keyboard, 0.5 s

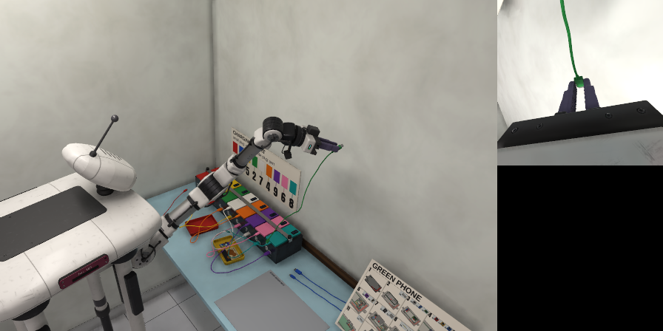R 301 611 1116, 94 32 10, -11 1 99, 15. Base. Camera 1297, 1 53 85, 100 -3 0

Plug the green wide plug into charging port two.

> r1 x14
